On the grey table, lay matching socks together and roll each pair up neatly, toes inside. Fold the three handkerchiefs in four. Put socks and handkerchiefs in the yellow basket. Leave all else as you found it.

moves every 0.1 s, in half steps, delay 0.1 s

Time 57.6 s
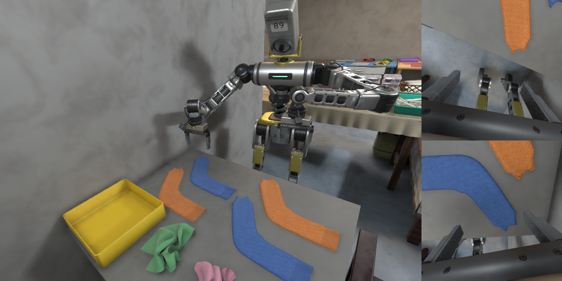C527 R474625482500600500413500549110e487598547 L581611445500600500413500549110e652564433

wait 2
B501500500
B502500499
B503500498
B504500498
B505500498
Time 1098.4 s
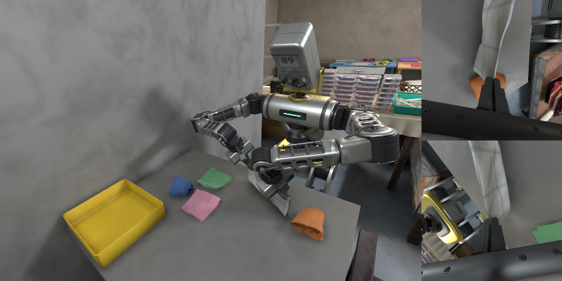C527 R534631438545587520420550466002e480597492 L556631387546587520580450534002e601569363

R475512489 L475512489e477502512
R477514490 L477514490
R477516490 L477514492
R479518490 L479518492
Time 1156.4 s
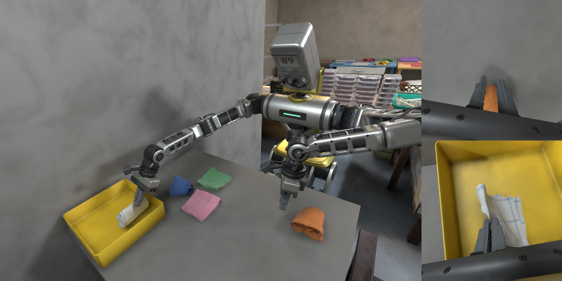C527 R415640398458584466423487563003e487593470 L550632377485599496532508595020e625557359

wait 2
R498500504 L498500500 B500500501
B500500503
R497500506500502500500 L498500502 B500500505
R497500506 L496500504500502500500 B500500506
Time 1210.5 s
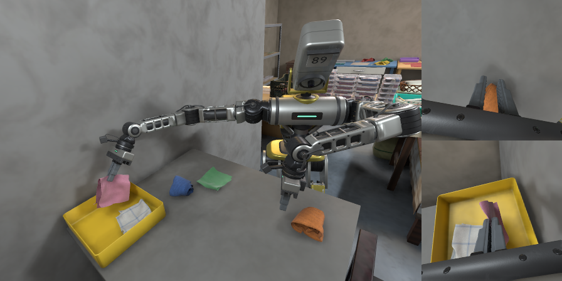C527 R390616410457572446422500562002e470583484 L551632377485599497532508595020e630563383

hold
hold
hold
hold
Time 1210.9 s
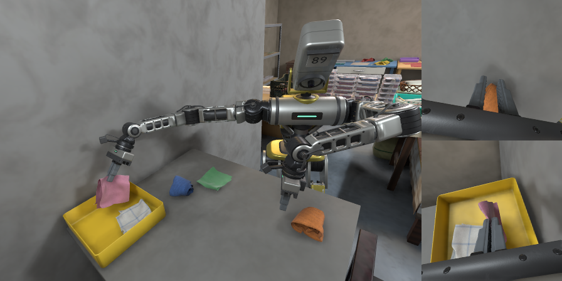C527 R390617409457572446422500562002e470583484 L551632377485599497532508595020e630563383

hold
hold
hold
hold
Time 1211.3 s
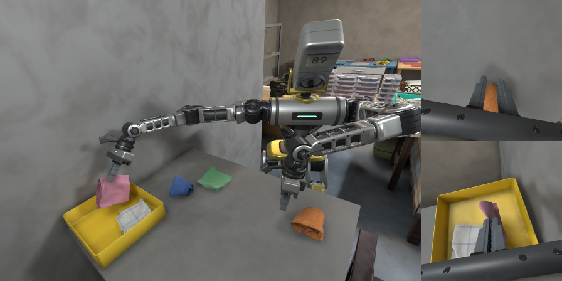C527 R390617409457572446422500562002e470583484 L551632377485599497532508595020e630563383

hold
hold
hold
hold
R502504500
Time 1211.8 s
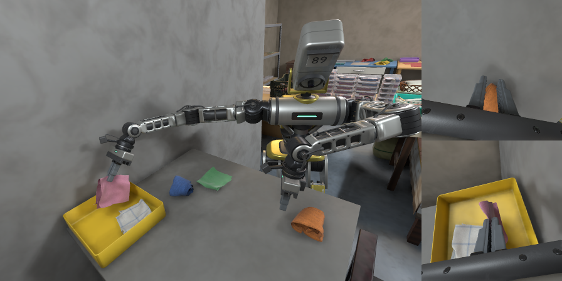C527 R390617409457572446422500562002e470583484 L551632377485599497532508595020e630563383

R504508498502500502500
R507514495504500504500
R509520493505500507500
R511522491505500507500
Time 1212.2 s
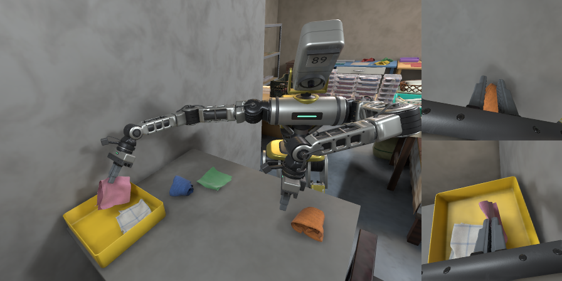C527 R391619409455572447422497562002e470583485 L551632377485599497532508595020e630563383

R513520489505500507500
R515518489507500507500
R515516487511500509500
R515514487511500509500
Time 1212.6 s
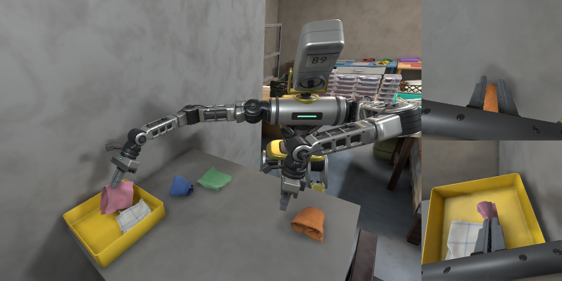C527 R393623407452572450422491562002e470583486 L551632377485599497532508595020e630563383

R517514486511500507500
R519514486513500507500
R520514484513502509500
R517514486513502507500
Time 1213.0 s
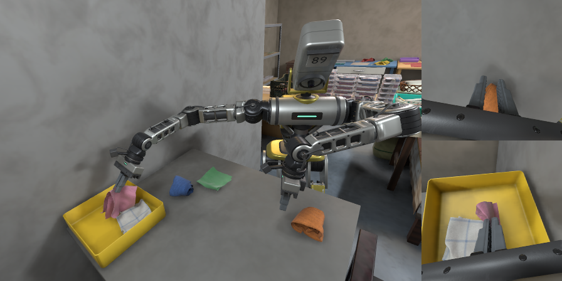C527 R397626404447573457423481561002e470584485 L551632377485599497532508595020e630563383

R516516485512502503500e498506484
R516516485512502501500e498504480
R517516488512502501500
R517518488512502501500
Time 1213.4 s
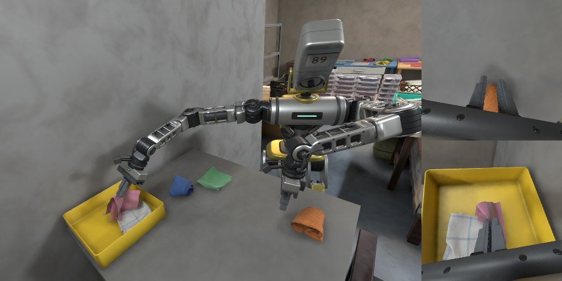C527 R401629400444575465425471559002e469585481 L551632377485599496532508595020e630563383

R515518489512504501500
R511514491510502501500
R505508494
R502504498502500500500
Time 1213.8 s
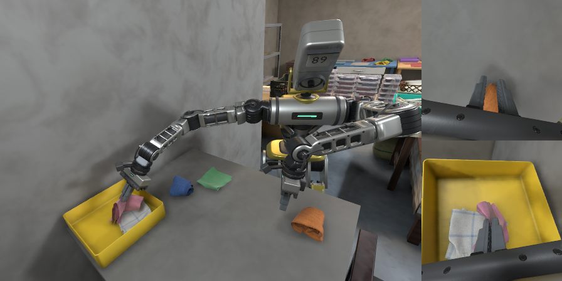C527 R404633398443577472426466558002e469587477 L551632377485599497532508595020e630563383

hold
R500500500
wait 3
R502502498
R504506498502502500500
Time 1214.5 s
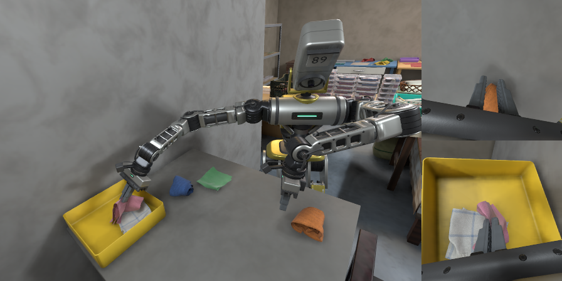C527 R404633398443577472426466558002e469588477 L551632377485599497532508595020e630563383

R507512495504502498500
R511516491506502497500
R511518489507504495500
R511518491507504495500
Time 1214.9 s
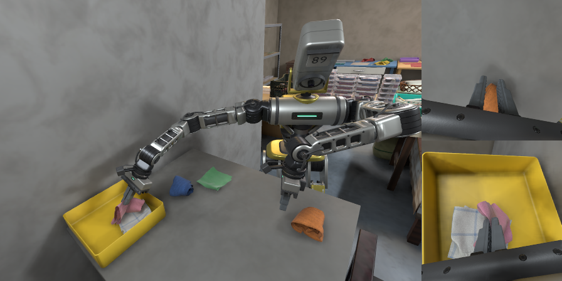C527 R405635397444579475426466558002e470589475 L551632377485599497532508595020e630563383

R511518491507504495500
R513516491506504497500
R513518489505502494500
R511518489505502492500
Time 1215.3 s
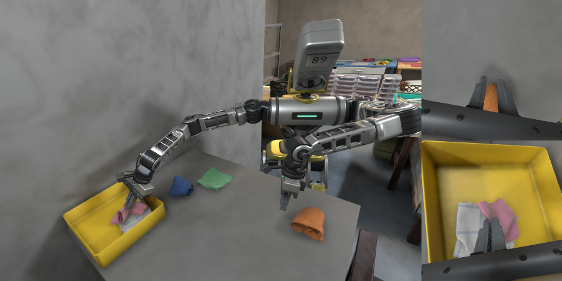C527 R408639395446582481427465559002e470591470 L551632377485599497532508595020e630563383

R511518491503502492500
R513518491501502490500
R513518491501504490500
R511518489501504490500
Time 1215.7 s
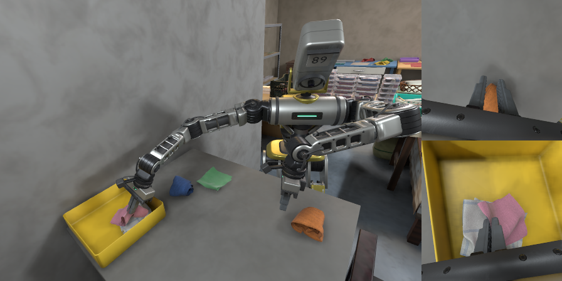C527 R411643393452586483425470559002e471593466 L551632377485599496532508595020e630563383

R513518489501502490500
R513516491501502488500
R513516489501502488500
R513514489501502490500
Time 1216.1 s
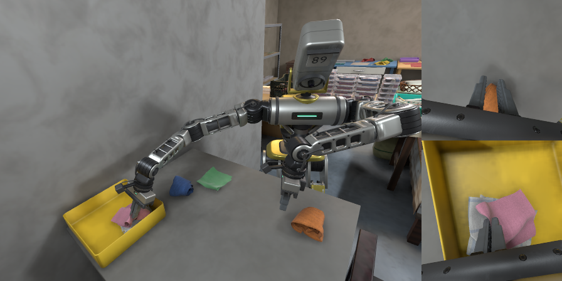C527 R413647391459590485424475560002e472594462 L551632377485599496532508595020e630563383

R511512491501500492500
R504506496501500494500
R502504498
hold
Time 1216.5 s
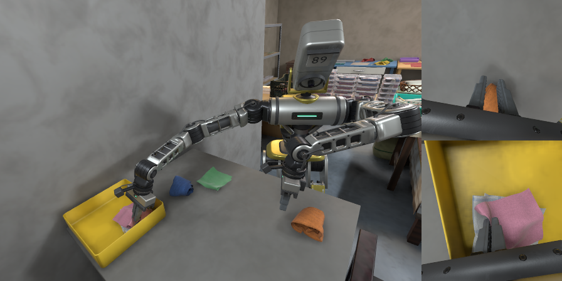C527 R415649389463592486423479561002e473595459 L551632377485599497532508595020e630563383

hold
R500500500
R500500500500500500517
hold
hold
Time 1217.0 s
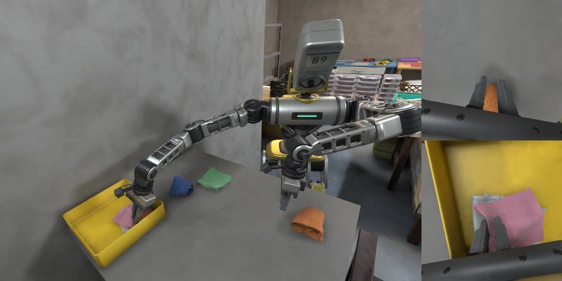C527 R415649389463592486423479561019e473595458 L551632377485599497532508595020e630563383

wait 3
R500500498
hold
R502500500498500500500
hold
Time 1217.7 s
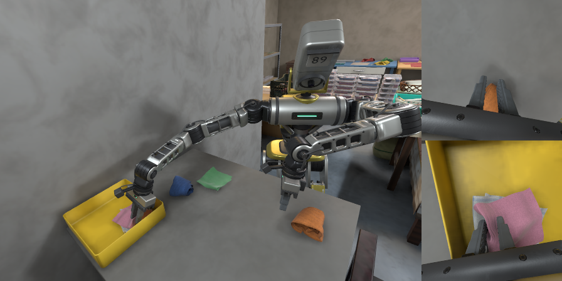C527 R415649389463592486423479561019e473595458 L551632377485599497532508595020e630563383

R500500500
hold
hold
R502500498
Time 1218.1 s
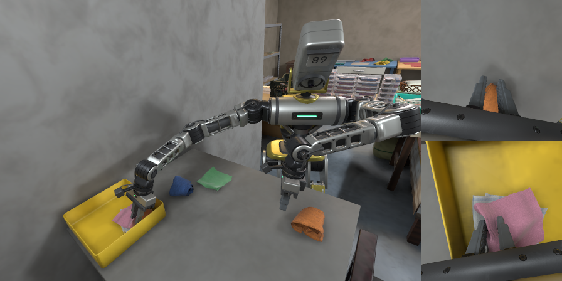C527 R415649389464592485423480561019e473595459 L551632377485599497532508595020e630563383

R505500494
R509498491
R513494489502502500500
R515492487
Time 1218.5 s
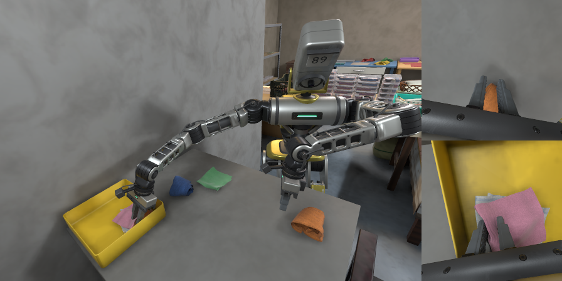C527 R416649388464592485423480561019e473595458 L551632377485599497532508595020e630563383

R515488487
R511486491
R506484497
R502482498
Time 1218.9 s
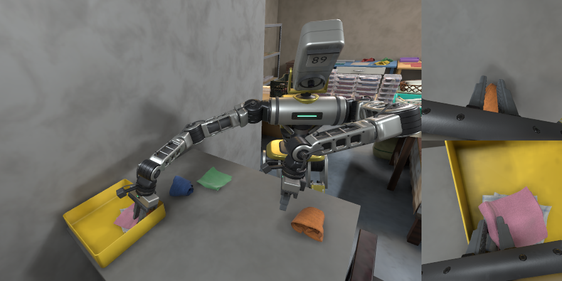C527 R420646385463592486424479561019e473595457 L551632377485599497532508595020e630563383

R500480500
R502480502
R502480502
R500482502
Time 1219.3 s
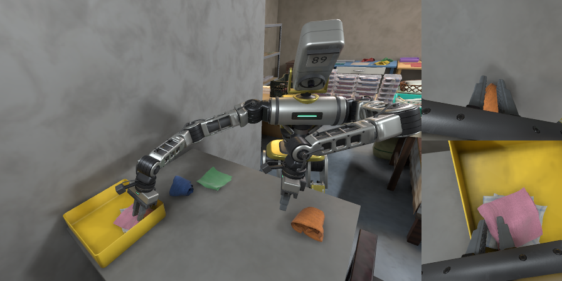C527 R420642385463592486424479561019e473594457 L551632377485599497532508595020e630563383

R500488502
hold
hold
hold
R500496500
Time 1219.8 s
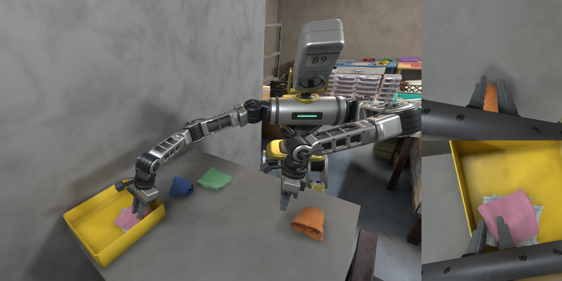C527 R420640386463592486424479561019e473593458 L551632377485599497532508595020e630563383

R500492500498498500500
R500486500496498498500
R502482502496498496500
R502480504496500496500
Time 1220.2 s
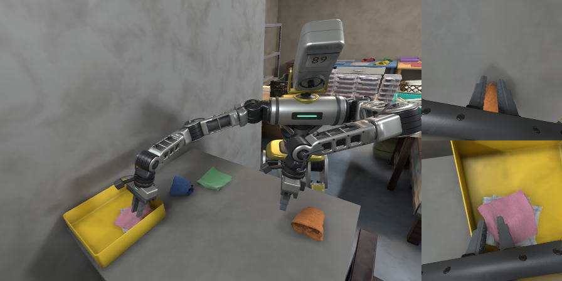C527 R420638386464592484423481561019e472592459 L551632377485599497532508595020e630563383

R501480506494502497500
R499480508492504497500
R501480508492506497500
R501482510492506497500
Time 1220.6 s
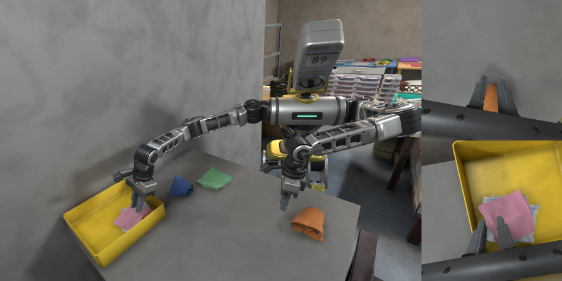C527 R420633387466592480424486563019e471591461 L551632377485599497532508595020e630563383

R499482514492506497500
R498482516492506497500
R499484514492504497500
R499488512494504499500
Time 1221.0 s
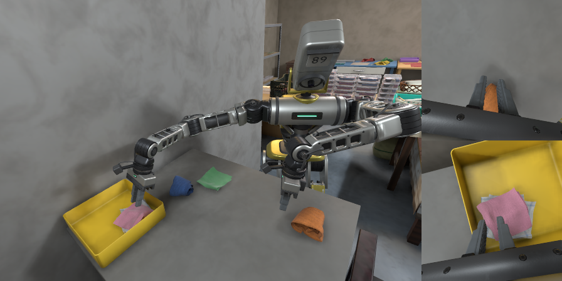C527 R420630390467591477426491567019e470590466 L551632377485599497532508595020e630563383

R499494508496502500500
R500498504
hold
hold
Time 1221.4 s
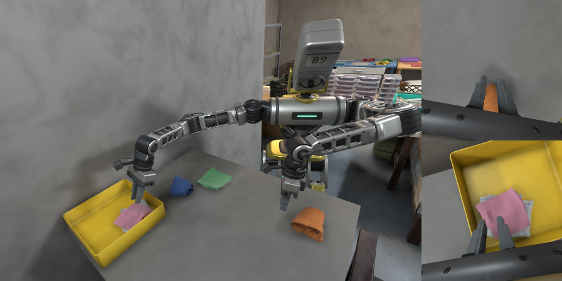C527 R420628392467591475427493568019e470589469 L551632377485599497532508595020e630563383

R506496501498498498512
R512490503498492496500
R521480508497486494500
R531472511495480491500
R537470514493476491500
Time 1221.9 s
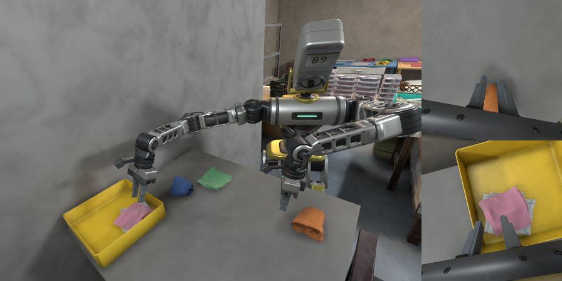C527 R422627392470591473424495565031e470588472 L551632377485599497532508595020e630563383

R537476514493476491500
R533486513495476489500
R533494513497476490500
R533498513497476488500
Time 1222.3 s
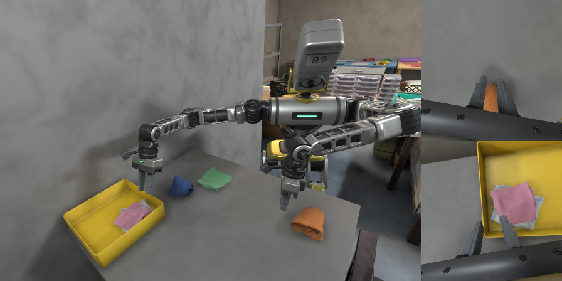C527 R430621395483591463413504550031e469585480 L551632377485599497532508595020e630563383

R533500513499476488500
R533502513501476488500
R533504513501476490500
R531504515501476490500
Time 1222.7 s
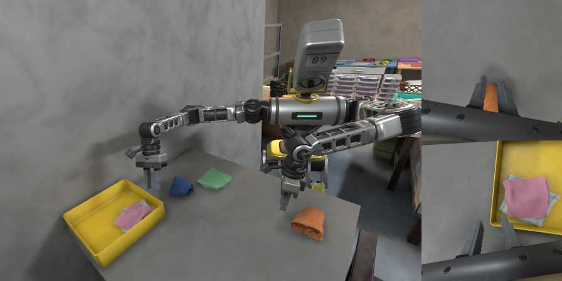C527 R437621398498592461406512533031e469583484 L551632377485599497532508595020e630563383

R531504515501476488500
R531504515501476488500
R531504515501476490500
R531504515501476490500
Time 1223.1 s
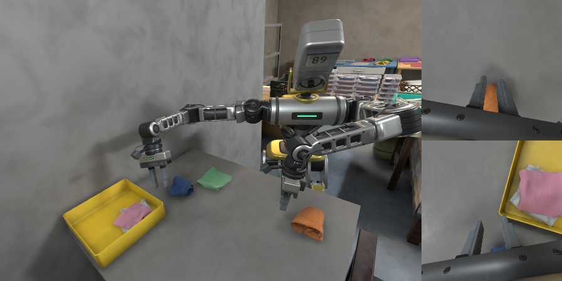C527 R444622401512592462403519516031e470582486 L551632377485599497532508595020e630563383

R529504513501476488500
R529506515501476488500
R529506515501476490500
R529504515503476490500
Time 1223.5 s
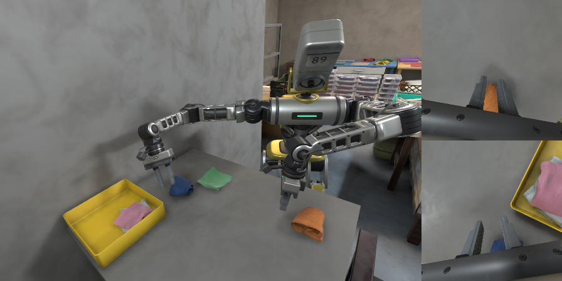C527 R450622404524591465403526501031e470582486 L551632377485599497532508595020e630563383

R529506515505476490500
R529508513505476490500
R527508515505476492500
R527508515507476493500
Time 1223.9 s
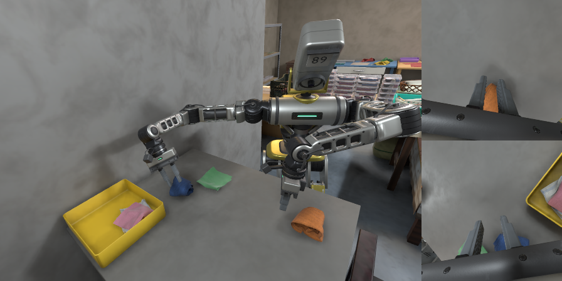C527 R457624407537589474408534482031e470583485 L551632377485599497532508595020e630563383

R527510515507476493500
R527512513507476493500
R527514515507474493500
R527514515505474492500
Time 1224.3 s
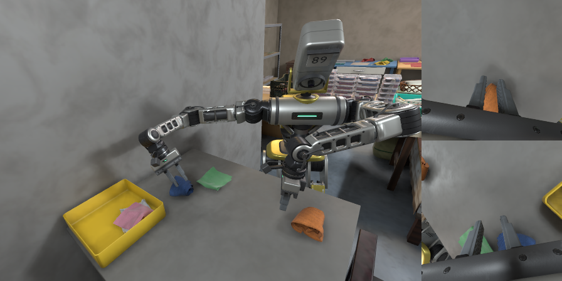C527 R462626411546588486414540468031e469584483 L551632377485599497532508595020e630563383

R527514515505476492500
R527516515507476493500
R524518516507476493500
R524520516507476493500
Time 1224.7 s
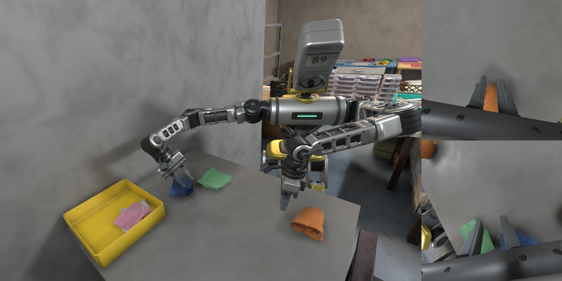C527 R467629413552586497422545456031e469587480 L551632377485599497532508595020e630563383

R524520518507474493500
R524522518507474495500
R524524520505476494500e500500498
R524528522504476496500
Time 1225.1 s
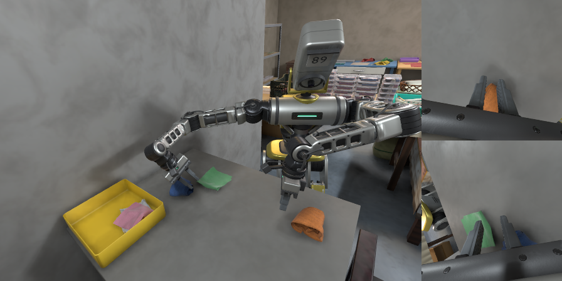C527 R473634418555582513436552443031e470589478 L551632377485599497532508595020e630563383

R522534522504474496500
R524542524506474497500
R522546524506476499500
R516536518504482498500
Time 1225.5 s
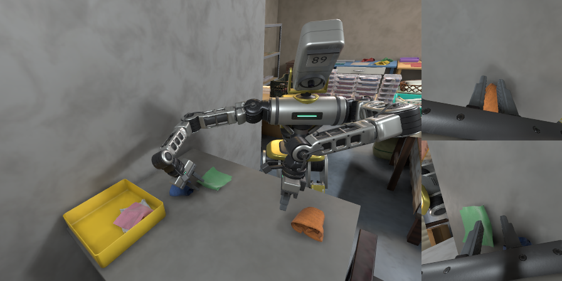C527 R478641423554580526449556435031e470590477 L551632377485599497532508595020e630563383

R511522511502488498500
hold
R502502502
hold
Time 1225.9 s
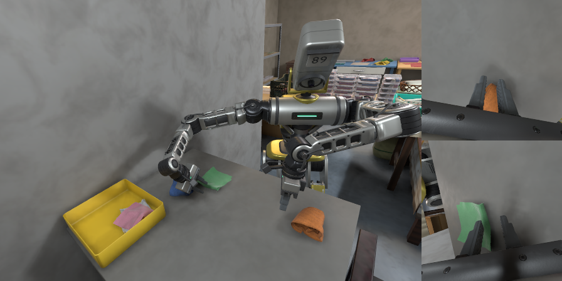C527 R481646425552579533456558431031e470592476 L551632377485599497532508595020e630563383

hold
R500502500500500502500
R504506502
R507510507498500502500
R511514511498500502500
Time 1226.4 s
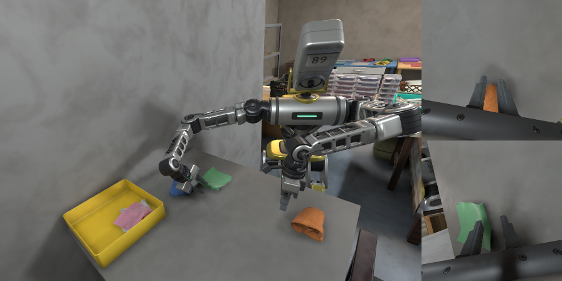C527 R481647425551579533456557431031e470591477 L551632377485599497532508595020e630563383

R513514513498498504500
R513514515498498504500
R513512515
R513510515
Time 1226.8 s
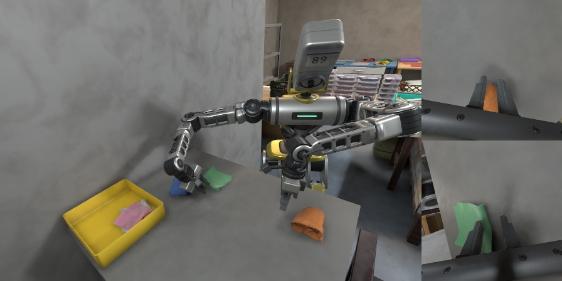C527 R484650428549581532455555430031e470590480 L551632377485599497532508595020e630563383

R512508517
R512506517
R509504513500500502500
R505504509
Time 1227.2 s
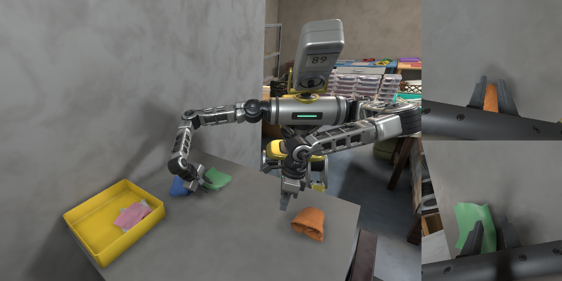C527 R487652432549581532455555429031e470588483 L551632377485599497532508595020e630563383

hold
hold
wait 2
R500500502
R504502504
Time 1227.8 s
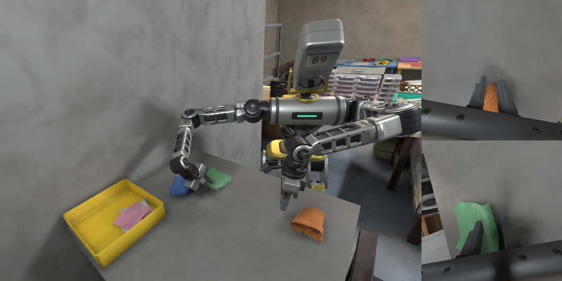C527 R487652433548582532454554429031e470587484 L551632377485599497532508595020e630563383

R505502509500500498500
R505502509
R503502506
hold
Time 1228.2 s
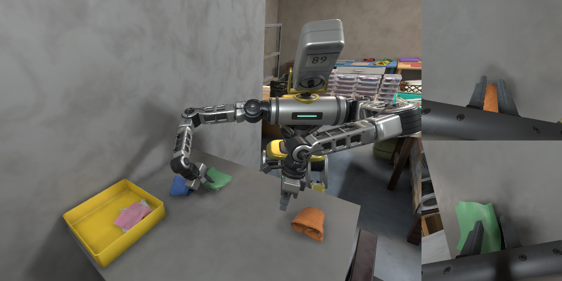C527 R488653435549581532455555429031e470586485 L551632377485599497532508595020e630563383

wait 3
R500502500498500500500
R500502500498498502500
R502502502498498504500
R502504502
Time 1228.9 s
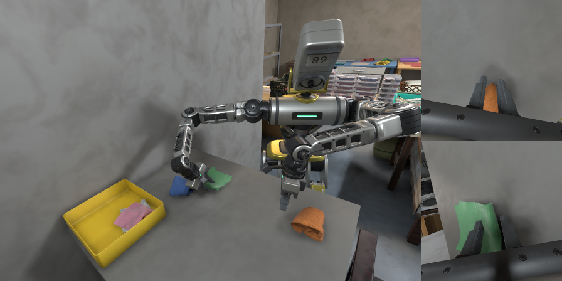C527 R488653435548582531455554429031e470586486 L551632377485599497532508595020e630563383

R502504502500498504500
R504506504500498504500
R498500500500500500500
hold
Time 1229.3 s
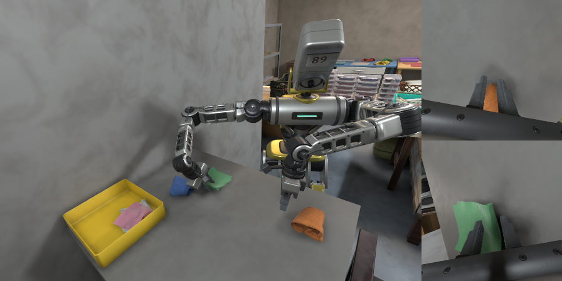C527 R488653435546584531454552428031e470585486 L551632377485599497532508595020e630563383

hold
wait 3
R500500500500500502500
R502500502
R503500506500498502500
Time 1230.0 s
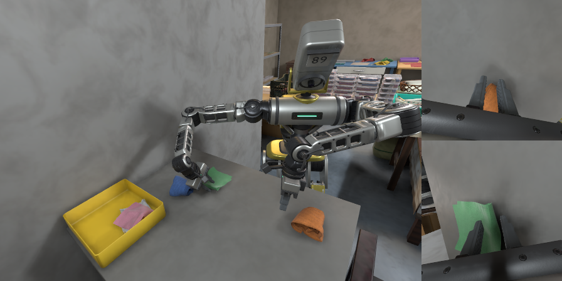C527 R488653435546583531454552428031e470585486 L551632377485599497532508595020e630563383

R505502509500498502500
R505502507
R505500507500500502500
R507500509500500502500
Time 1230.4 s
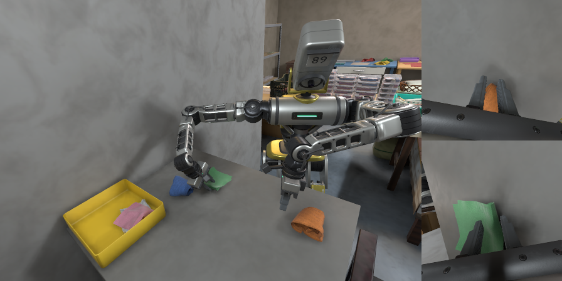C527 R489653436544584531454551427032e470584487 L551632377485599497532508595020e630563383

R507502509500500502500
R505502509500498502500
R505502509500498502500
hold
